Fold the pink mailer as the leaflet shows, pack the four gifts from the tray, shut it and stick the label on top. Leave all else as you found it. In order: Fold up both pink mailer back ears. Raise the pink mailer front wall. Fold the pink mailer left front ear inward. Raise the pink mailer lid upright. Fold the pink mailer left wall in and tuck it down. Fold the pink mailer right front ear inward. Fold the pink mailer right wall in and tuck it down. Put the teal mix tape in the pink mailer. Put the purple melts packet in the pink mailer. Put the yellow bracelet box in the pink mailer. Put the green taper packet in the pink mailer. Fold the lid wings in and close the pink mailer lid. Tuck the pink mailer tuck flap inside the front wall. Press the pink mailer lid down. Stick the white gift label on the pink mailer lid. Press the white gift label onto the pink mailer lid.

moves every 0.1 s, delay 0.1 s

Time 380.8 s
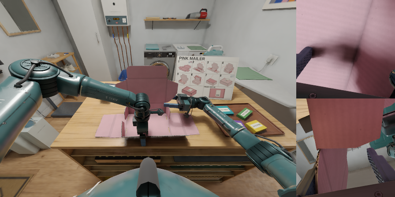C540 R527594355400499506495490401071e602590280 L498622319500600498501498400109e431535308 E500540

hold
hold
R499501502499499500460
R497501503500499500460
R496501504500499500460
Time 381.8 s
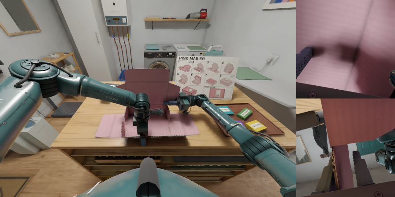C540 R526594355400500498502500400021e598589284 L498622319500600498501498400109e431535308 E500540

hold
R499502501 L499507498
L499489498497500498500
L498468498498500497500
L498452499500500496500
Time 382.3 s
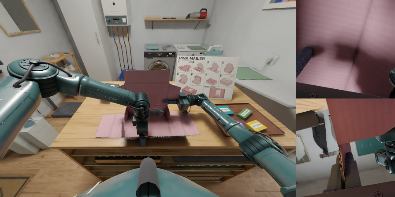C540 R525594355400500497503501400003e598589284 L498621318501600497501497400110e430534307 E500540

L498450499501499496500
L495451500501499496500
L488456500501500495500
L474470501501500493500e460489479
L460485503501499491500
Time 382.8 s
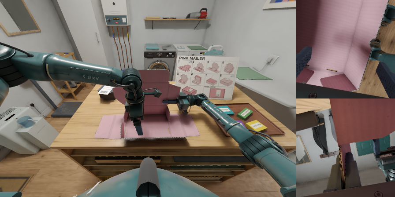C540 R525594355400500497503500400003e598589284 L495594318509600500502499400110e418522301 E500540

L454495503500500491500
R500499500499500500500 L453498503500500491500
R501490504497500500500 L453499503500500491500
R503479508495501500500 L452500504500500490500
R503474510494501500500 L453505506500500489500
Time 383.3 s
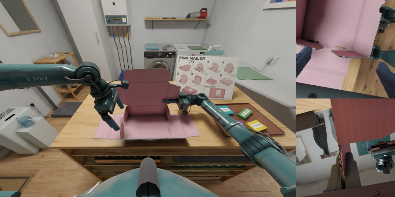C540 R525592356400500497503497400003e598588285 L471590320527596501503500400110e390527282 E500540

R503474510494501500500 L455509508500500488500e472518460
R503475511494501500500 L458516510500501487500e480518467
R502477513495501500500 L461521513501501485500e485518472
R501482519497501500500 L464526515501500484500
R500488522498501500500 L466528516501501485500
